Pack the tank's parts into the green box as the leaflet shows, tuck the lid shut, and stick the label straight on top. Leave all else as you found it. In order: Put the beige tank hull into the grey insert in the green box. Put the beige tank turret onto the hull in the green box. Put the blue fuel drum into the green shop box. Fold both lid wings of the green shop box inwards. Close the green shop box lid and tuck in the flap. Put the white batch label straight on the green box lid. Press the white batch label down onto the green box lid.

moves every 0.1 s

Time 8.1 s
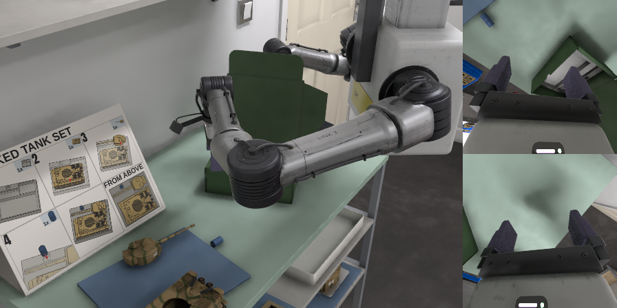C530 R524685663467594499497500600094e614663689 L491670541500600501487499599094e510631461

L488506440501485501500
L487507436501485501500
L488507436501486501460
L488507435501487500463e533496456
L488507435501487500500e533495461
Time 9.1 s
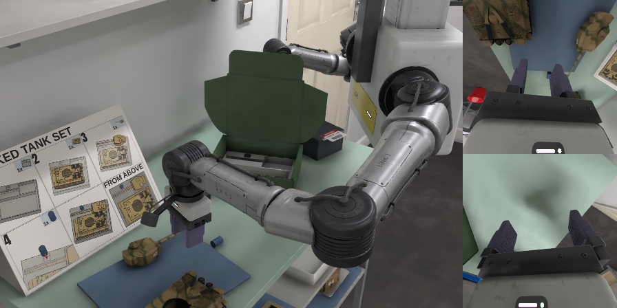C530 R524685663467594499497500600094e614664689 L476677472497600505439494579042e542630419

L488506438501485501500
L491505451502485500500
L494503467501487500500
L496502483500492501500
hold
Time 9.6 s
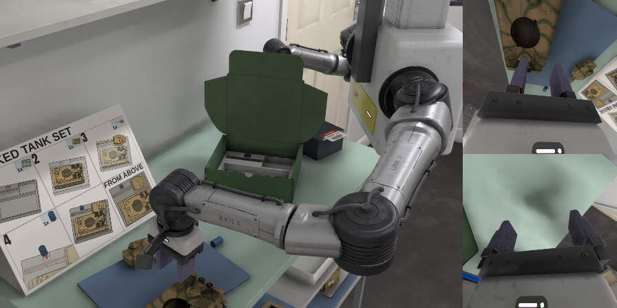C530 R524685663467594499497500600094e614663689 L472679449494600506422492562042e549630414

L500500500500500500500
hold
hold
hold
L500500501
hold
L500500501
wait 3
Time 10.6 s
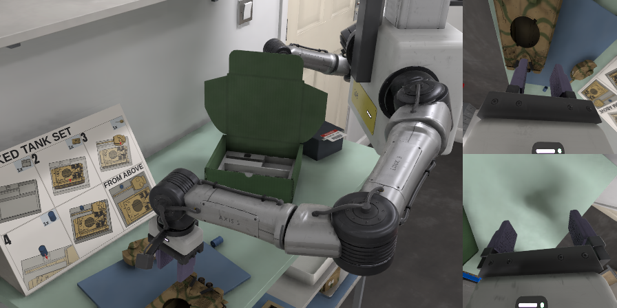C530 R524685663467594499497500600094e614663689 L472679449495600506422492562042e549630414

L494513494e497501502
L488527488501500500500
L487534488501499501500
L490534491
L494528496
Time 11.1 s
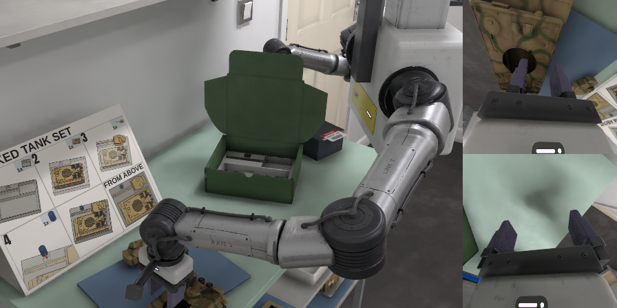C530 R524685663467594499497500600094e614663689 L467692445494600507422491562042e547634417

L497520499
L498510500
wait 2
L500500500500500500460
L500500500500500500460
L500500500500500500460
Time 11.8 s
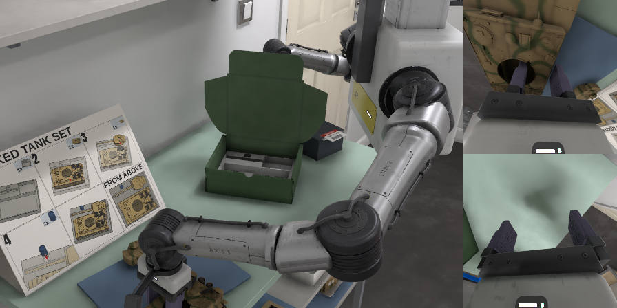C530 R524685663467594499497500600094e614663689 L466698445494600507422491562042e546636418

hold
L500500500500500500461
hold
hold
hold
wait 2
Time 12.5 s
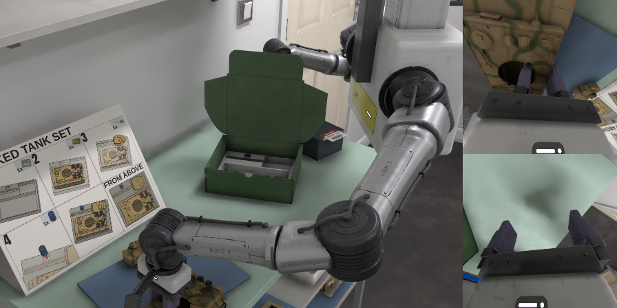C530 R524685663467594499497500600094e614663689 L466697445494600507422491561028e546636418

L501490501
L502480505500502500500
L507479518500508500500
L513485534499514499500
L519489549499519499500e497495501
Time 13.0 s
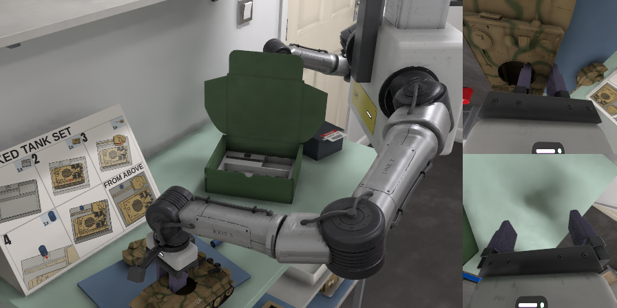C530 R524685663467594499497500600094e614664689 L470690455495600507432492572028e546634417

L522490558499522500500e491496505
L523490561499522500500
L522490561499522499500
L522489561499522499500
L522488562499521499500
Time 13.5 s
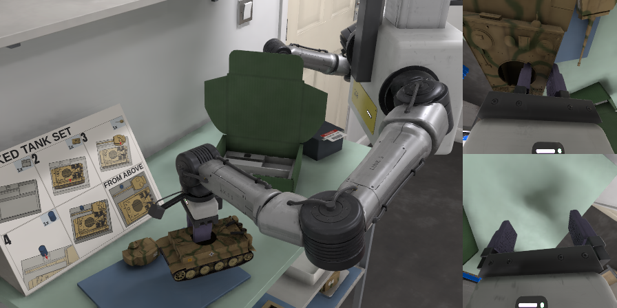C530 R524685663467594499497500600094e614663689 L482685484498600506463493593028e539634422

L522488562499521499500e472500524
L521488562499521499500e469499528
L520487561500521499500e468500533
L521487561500520499500e468501537
L521486561500519500500e468500543
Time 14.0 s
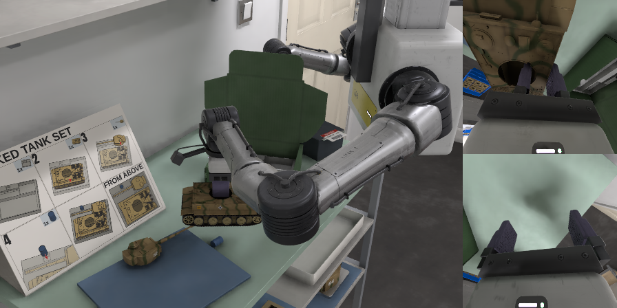C530 R524685663467594499497500600094e614663689 L495677521501600505505495600028e523635439

L521487561500518500500e469500547
L521488561500516499500e471500551
L521488561500514499500e473498555
L521490561500509500500e477498557
L522493562e481499560
